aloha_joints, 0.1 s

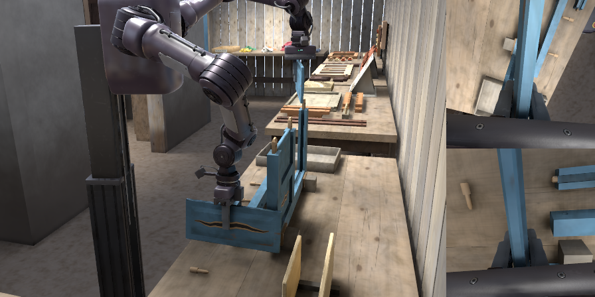R joints 70 34 -125 107 -54 -29 -7, 290 -171 104, -2 -10 -99, 22 97 -10, 18. L joints 131 45 -138 90 -74 27 36, 526 336 449, 0 0 -100, -100 1 0, 18. Torso joints 874. Base. Camera 396 -1301 692, -9 95 -30, 100 9 -3
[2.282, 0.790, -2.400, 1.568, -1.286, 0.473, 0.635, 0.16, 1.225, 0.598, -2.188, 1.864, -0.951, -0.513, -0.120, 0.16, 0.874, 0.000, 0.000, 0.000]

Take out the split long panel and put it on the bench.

[2.285, 0.790, -2.400, 1.568, -1.289, 0.474, 0.634, 0.00, 1.170, 0.572, -2.187, 1.790, -0.902, -0.522, -0.167, 0.00, 0.874, 0.000, 0.000, 0.000]
